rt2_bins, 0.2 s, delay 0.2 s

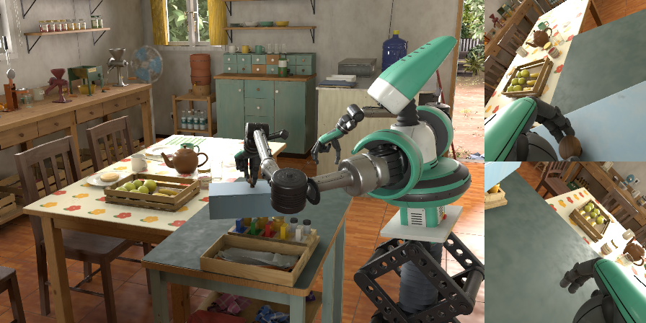R 422 -253 995, 1 0 -100, 92 38 1, 62, tips 15 9 124, 24 85 126, 6 85 126, -10 40 66, -21 39 60. L 517 161 1026, -1 1 -100, -78 63 1, 22, tips 15 -27 124, 24 -65 125, 6 -65 125, -10 -43 56, -22 -42 51. Base. Camera -361 1556 1594, 53 -80 -29, -84 -54 -2

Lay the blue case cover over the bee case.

0 128 128 128 128 128 128 91 128 128 128 128 128 128 128 128 128 128 128 128 128 128 128 117 128 128 128 129 108 235 128 128 128 128 128 128 128 128 128 128 128 128 128 128 128 128 128 128
